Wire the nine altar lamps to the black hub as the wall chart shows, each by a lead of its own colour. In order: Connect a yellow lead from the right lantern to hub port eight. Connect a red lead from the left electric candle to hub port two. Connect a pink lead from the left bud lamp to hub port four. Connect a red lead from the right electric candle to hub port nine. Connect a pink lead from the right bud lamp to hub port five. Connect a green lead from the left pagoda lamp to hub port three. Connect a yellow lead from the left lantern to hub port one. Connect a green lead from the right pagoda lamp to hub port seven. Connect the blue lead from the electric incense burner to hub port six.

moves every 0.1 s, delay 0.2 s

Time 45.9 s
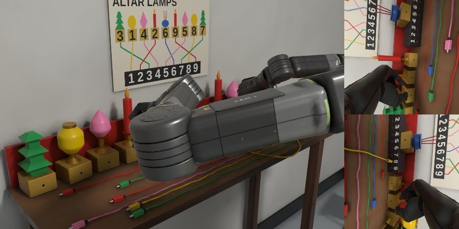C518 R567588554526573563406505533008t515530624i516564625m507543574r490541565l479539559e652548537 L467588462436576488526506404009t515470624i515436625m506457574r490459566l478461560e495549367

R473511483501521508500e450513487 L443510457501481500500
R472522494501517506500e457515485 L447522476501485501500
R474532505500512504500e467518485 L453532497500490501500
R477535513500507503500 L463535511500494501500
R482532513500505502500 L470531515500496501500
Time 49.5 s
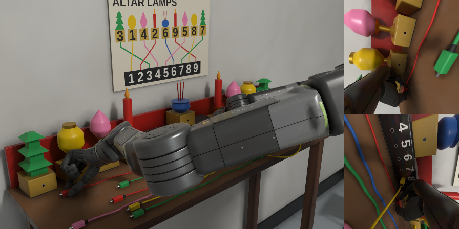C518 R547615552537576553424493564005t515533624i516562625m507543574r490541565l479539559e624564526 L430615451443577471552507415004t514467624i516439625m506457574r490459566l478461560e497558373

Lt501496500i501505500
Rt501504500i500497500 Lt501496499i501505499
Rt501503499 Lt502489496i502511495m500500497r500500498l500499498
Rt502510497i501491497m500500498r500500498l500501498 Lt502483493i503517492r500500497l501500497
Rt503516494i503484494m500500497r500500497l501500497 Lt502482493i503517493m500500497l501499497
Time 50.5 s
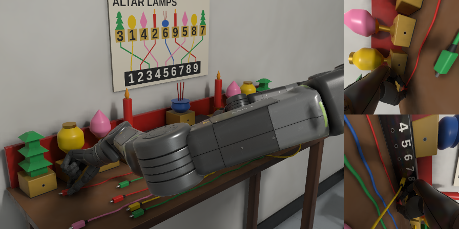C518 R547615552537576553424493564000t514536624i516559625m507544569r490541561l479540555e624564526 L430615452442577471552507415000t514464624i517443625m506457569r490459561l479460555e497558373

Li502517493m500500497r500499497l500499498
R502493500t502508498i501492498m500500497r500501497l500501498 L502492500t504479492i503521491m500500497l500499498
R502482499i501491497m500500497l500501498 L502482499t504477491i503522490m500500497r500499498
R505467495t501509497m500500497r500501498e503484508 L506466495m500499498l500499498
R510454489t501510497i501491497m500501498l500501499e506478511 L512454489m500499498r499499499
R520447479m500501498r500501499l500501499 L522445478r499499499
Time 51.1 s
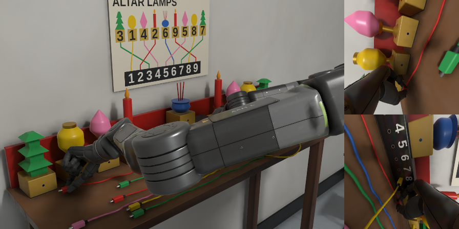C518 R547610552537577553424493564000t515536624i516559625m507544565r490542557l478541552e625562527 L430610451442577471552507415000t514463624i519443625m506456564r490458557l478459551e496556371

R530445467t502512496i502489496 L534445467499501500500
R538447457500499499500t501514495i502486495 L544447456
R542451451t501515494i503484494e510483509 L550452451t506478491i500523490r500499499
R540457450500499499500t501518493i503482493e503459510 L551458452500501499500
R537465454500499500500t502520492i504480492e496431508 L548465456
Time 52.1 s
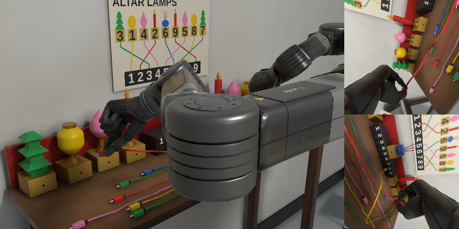C518 R574571514533576556419492558000t513538623i518558625m507545563r490543556l478542551e628520532 L468571418440576475546507411000t514463624i518443626m506455563r490457556l478458550e511533330

R452500474499468497500t505519492i501480491e484491490 L532500548495531500500
R445502480499466498500t506520492e489498494 L527502556495533500500
R444501483499466499500t506521492i503479491e494500497 L524501556496533500500
R445500483499465499500t506522491e497501499 L523500555496533500500
R445501485500465499500t505522491 L521501554496534500500t507478491i500522489
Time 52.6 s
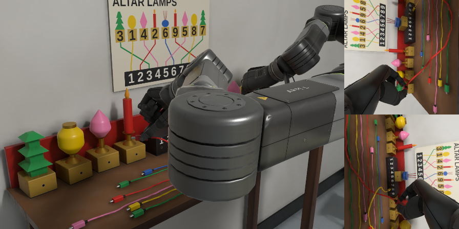C518 R554570501507576565401496515000t514537624i517558625m507545563r490543556l478542551e620514528 L484569437434575499501500400000t515463623i520443625m506455563r490457556l478458550e507536336

R445501487500464499500 L518501555496534500500
R443502493499465499500t508519492i495479490 L513502557496533501500
R442504499499465499500t511518492i495479489 L507504559496533501500e481507548
R444515511499468499500e493513499 L494516559496530501500
R449530521499473500500t514520492i501480491e490517498 L481529557497525500500
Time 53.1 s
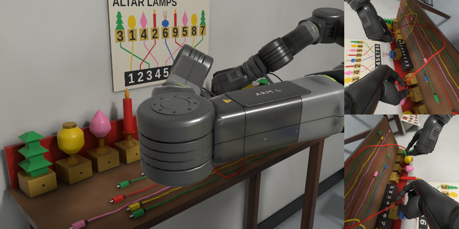C518 R526571496474576560408500460000t510539623i519557625m507545563r490543556l478542551e619516527 L492571464441575529449493414000t518464624i518443625m506455563r490457556l478458550e497541355

R459543527499481501500 L475543548498518500500i502521491
R468551524499487501500t507524490i503482492 L476551538499512500500
R478548520500492501500 L479549527500507501500
R484542516500495501500t500523491 L483543520500504501500t500478491
R489533513500497501500 L487534515500502501500
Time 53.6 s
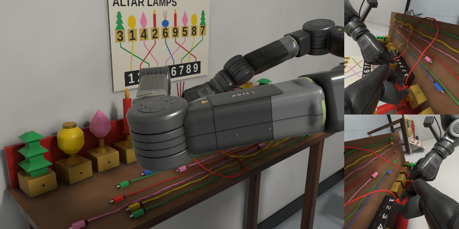C518 R506590505459577549424500435000t521537624i516558625m507545563r490543556l478542551e613527526 L482590487451577542427490432000t521464624i516443625m506455563r490457556l478458550e494549376

R492525510 L490526511500501501500
R495514507500499501500t499517494i503485494 L494515507
Rt497509497i501491497
Ri501492497 Lt498478491i504522490
hold
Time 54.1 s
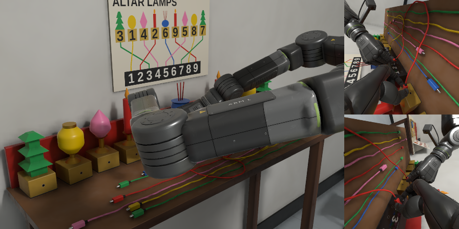C518 R502601510457577547426500433000t519537624i516558625m507545563r490543556l478542551e610533524 L477601492452576543426490434000t520463624i516443625m506455563r490457556l478458550e495554382

hold
hold
hold
hold
Lt504479491i502523489
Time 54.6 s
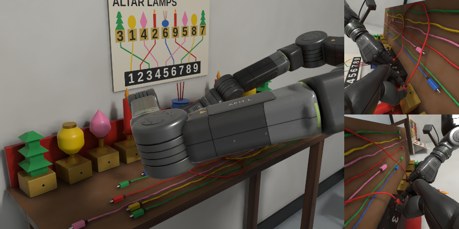C518 R502601510457577547426500433000t516537624i516559625m507545563r490543556l478542551e610534524 L477601492452576543426490434000t515463623i518442625m506455563r490457556l478458550e495554382

R502501499499499498500 L501499500500501500500
R501505500496497496500e492491494 L501503500499503500500
R500507502494496494500t500509497i502490497e491494493 L500506499499504500500
R499508504492496493500e495508496 L500508499499505499500
R498511504492495492500e497528497 L498510499499505499500
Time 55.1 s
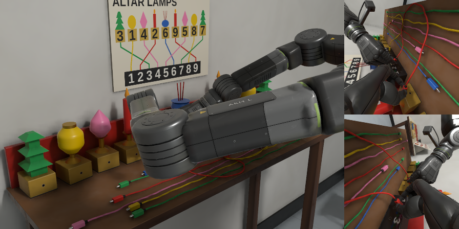C518 R502603510459580543428500431000t516537624i516559625m507545563r490543556l478542551e608531523 L477603492453577544424489436000t515464624i516443625m506455563r490457556l478458550e495555382

R497516504491494492500 L498514500499506500500
R496517506493495494500 L496514503500504500500
R496514506t501512496i502487495 L495513505
R497507505t501513496i502486495 L495507505
R499502502t501509497i501490496 L498502502
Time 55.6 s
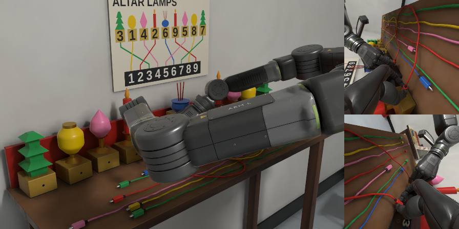C518 R500610512465589531433499426000t515537624i516559625m507545563r490543556l478542551e606545520 L475609493457578546419490442000t515464624i516443625m506455563r490457556l478458550e497559385

Ri501491497
hold
hold
R502498502 L500499500t505478491i504522490
R503497503 L499499500
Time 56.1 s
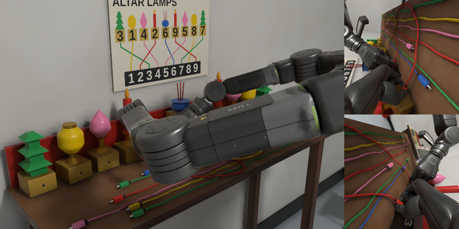C518 R500611513465589531433499426000t515537624i516559625m507545563r490543556l478542551e605546519 L475610493457577546419490442000t515464624i516443625m506455563r490457556l478458550e497559386

R503497504 L498499501
R501498503 L499498502
R499498502 L499498503
R499499501
R499498501 L500499502
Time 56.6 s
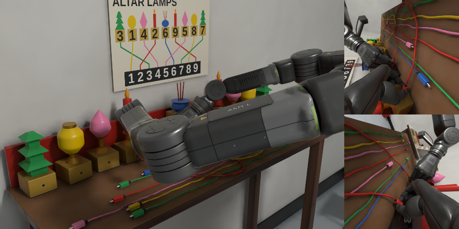C518 R500611514465588531433499426000t515537624i516559625m507545563r490543556l478542551e605546520 L474610494457578546419490442000t517464624i516443625m506455563r490457556l478458550e497559387

L500499501
R499497500t501510497i501489497
Rt501513496i502487496
R499497500t501515494i502485494
Rt501518493i503483493 Lt502478491
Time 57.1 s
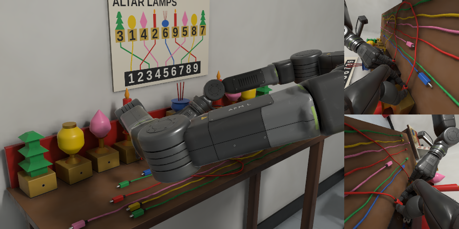C518 R499611514465589531433500426000t516536624i516558625m507545563r490543556l478542551e605546519 L473610494457578546419490442000t517464624i516443625m506455563r490457556l478458550e497559388

R499497500t501520492i502481492
Rt501523491i503479491
hold
hold
hold
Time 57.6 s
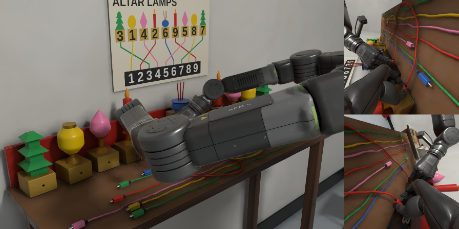C518 R499610514465589531433500426000t516537624i518558625m507545563r490543556l478542551e604546519 L473610494457578546419490442000t516464624i516443625m506455563r490457556l478458550e497559388

hold
R500498499500504500500t501525489i501477488 Lt502476490i505525488
R500498498500507500500t502527488i502475487 L499499501t503474489i506527487
R500498499500506501500 L498499502t503473488
R499499501 L498499503i506527486
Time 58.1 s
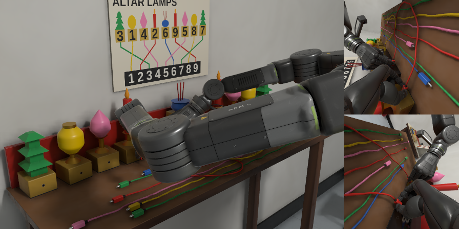C518 R499610514467589532430500429000t515537624i518557625m507545563r490543556l478542551e604545519 L473610494457578546419490442000t516464624i516443625m506455563r490457556l478458550e497559388

R499499504t503528487 L498499503
R499499505 L497499504
R498499505 L496499504
R497499506 L496499505
R496499507 L495499505
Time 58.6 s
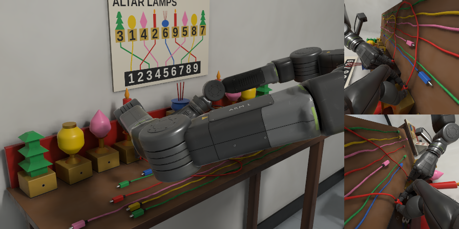C518 R498610514467589533428499430000t515537624i516558625m507545563r490543556l478542551e604545518 L473610495457578546419490442000t516464624i516443625m506455563r490457556l478458550e497560390

R497499507 L495499505
R498499506
R499499505
R500499504 L500499501
R502500502t501526488 L501499500
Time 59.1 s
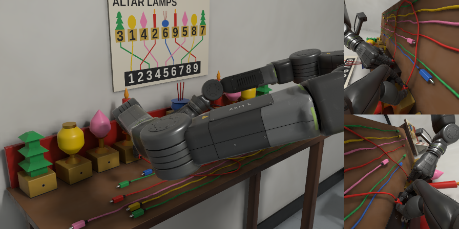C518 R497610515467589533428499430000t516537624i516558625m507545563r490543556l478542551e603546517 L472610496457578546419490442000t516464624i516443625m506455563r490457556l478458550e498560391

R503499500 L502499499
R504499498 L503499498t501473488
R503499498
R503499498t502523490i505477489
Rt501515495i503484494r499501499
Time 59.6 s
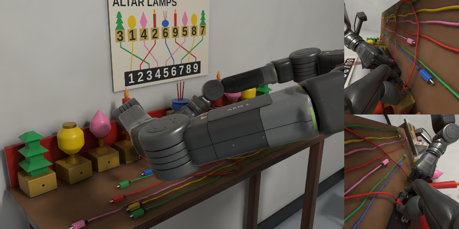C518 R498610515467588533428499431000t515538624i516558625m507545563r490543556l478542551e604545519 L472610496457577546419490442000t515464624i516443625m506455563r490457556l478458550e497560390

Rt500511496i502489496
Rt500512496i502487495 L502498499
Rt501512496i502488496
hold
hold
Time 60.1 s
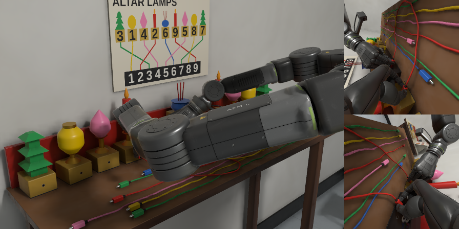C518 R498610515467588533428499431000t514537624i516558625m507545563r489543555l478542551e604545519 L472610496457577546419490442000t515464624i516443625m506455563r490457556l478458550e497560390

R502498499t500506498i501494498 Lt501486495i502514494
R502497499t500499500i500499500 L503497499t501500500i500501500
R502496499i500501500 L503496499t500501500i500499500
R501495500t500499500i500501500 L503495499t500501500i500499500
R500488501500500500500t500498500i500502500e498492499 L503488500t500501499i500498499e497492500
R501479501500501500500t500497500i499503500 L504479499t500502500i500498500
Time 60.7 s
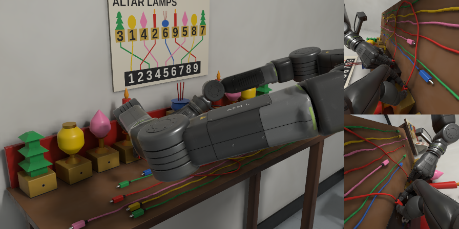C518 R498610515467588533428499431002t514535624i516560625m507545563r489543555l478542551e604544519 L472610496457578546419490442003t515466624i516441625m506455563r490457556l478458550e497559389

R506466499500503500500t500496500m500500501r500499501l500500501 L506466493500497500500t500503500i499497500
R513459495501506500500t501497500m500499505r500498504l501498504 L509459483500494500500t500503500m500501505r500502504l500502504
R522459491502510500500t501498500m500499504r501497505l500499503 L511460472501490500500i499498500m500501504r500501504l500501503
R530467487502514500500m499499507r500499506l500499504 L512467466501487500500t501501500i500498500m500501508r500502507l501502506
R535474487502516499500r500499503l500500502e517456506 L512473462501484500500l500501502
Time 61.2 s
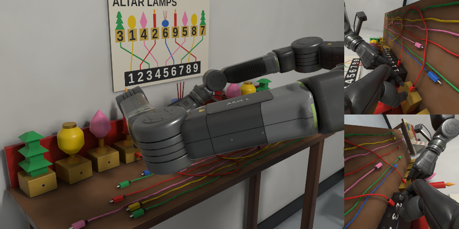C518 R500597514469588535425500434008t514531624i515563625m507544565r490542558l478541553e607529522 L474597492455577544422490438007t514469624i515438625m506456565r490458558l478459552e495552381

R539481488502520499500r500500502l501498504e521478510 L508479459501480500500m500500504r500500504l501502503
R544487491502525499500m500501503r500500502 L503485453502475500500m500500502r500500502l501501503
R548493495503529500500m500500502r500500502l501499503 L497492450502471500500m500500502r500500502
R550495499504531500500m500500502r500500502 L491496448502469500500m500500502r500500502
R551498503505532500500m500500502r500500502 L485499449502468500500m500500502r500500502l500500501
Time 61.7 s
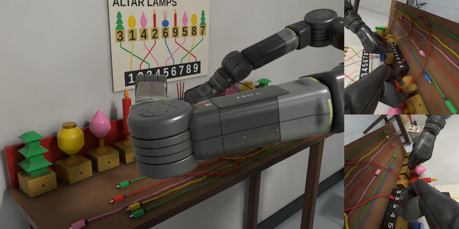C518 R518588509483587547408503461008t515530624i515564625m506544572r490540563l478539558e617516526 L477587471442576529446491416008t515470624i515436625m506457571r490459564l479461558e496545359

R551500507505532500500r500500502l500500501 L481499449502468500500m500499502
R551502510505532499500e503494500 L478499450503468500500
R551502512505532499500m500500501 L476500450502468500500
R551503514505533498500 L474501451502468501500
R549503516505533498500 L472501453502468501500
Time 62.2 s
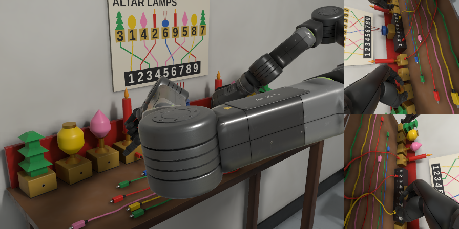C518 R543587511509583555401503511008t515530624i515564625m506544574r490540566l478539560e621514528 L468587446435576500494495400009t515470624i515436625m507456574r490459566l479461559e502542344

R547504519504532498500e501501501 L470502455502468500500
R544505521504532499500e499497499 L468502457502468500500
R537513522504529499500e496503498 L471511464502472500500
R528525520504524498500e493515500 L475524472501477501500e497505506
R518535515503517498500e492525502 L482534482501483501500
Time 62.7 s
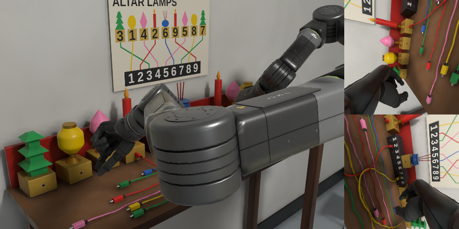C518 R565589519536579549419501558008t515530624i515564625m506543574r490540566l478539560e621514528 L453588423443576470545499411009t515470624i515436625m507456574r490459566l479461559e505541339

R511538511502511499500e489527499 L488536490500489501500
R507536506501507500500e491524499 L494534494500493500500
R505529504500505500500 L497528497500496500500
R504517502 L499517498
R503508501
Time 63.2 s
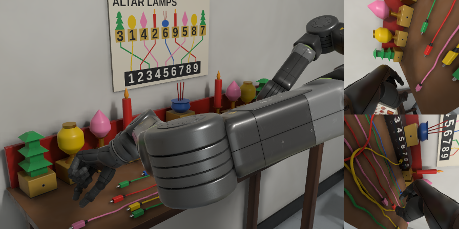C518 R573605525548577542434500575008t515530624i515564625m506543574r490540566l478539560e618525529 L446604416451577459564500423009t515470624i515436625m507456574r490459566l479461559e503545343

hold
L501498500
hold
hold
hold
R500507500501500500500 L501507500500499500500
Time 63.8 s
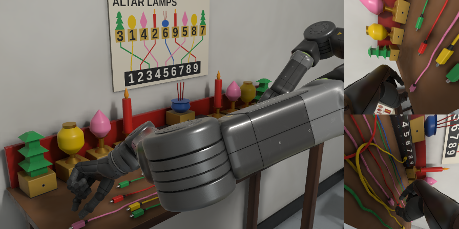C518 R573608525549577541435500576008t515530624i515564625m506543574r490540566l478539560e618527529 L446608415451577459564500423009t515470624i515436625m507456574r490459566l479461559e503545344

R500515500501499499500 L502515500500498500500
R500519499 L502520500
R501516500 L501516500
R501509500 L501509500
hold
L502499500
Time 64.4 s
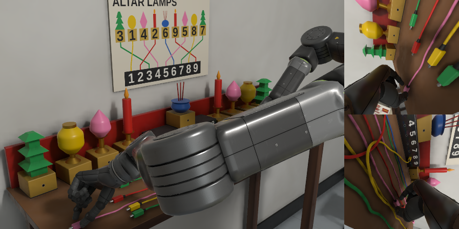C518 R573614525549576542435500576007t514531624i515564625m506543574r490540566l478539560e616532528 L446615415452577458566500425009t515470624i515436625m507456574r490459566l479461559e502548346

Rt501499501
Lt500496499i500505499m500500499r500500499l500499500
Rt501504500i501495500 Lt500497500i500504500m499500500r500501500
R501500500t501505500
Rt501506500i501495500 Lt500498501i500502501
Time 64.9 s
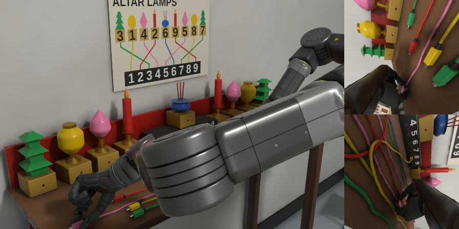C518 R573615525549576542435500576007t514531625i515563625m506543574r490540566l478539560e616532528 L446615415452577458566500425005t515467623i516439625m506456574r490459566l478461559e502548346

Rt501505500i500495500 Li501504501
Rt501502500i500497500 Lt500497500i501505500
Rt502509498i501492498m500500499r500500499l501500499 Lt500496500i501507500
Rt503517494i503485494m500500497r500500497l501500497 Lt500494498i501508497m501500499r500500499
Rt503522492i503480492 L501500500t501487495i502514494m501500497r500500497l501500498
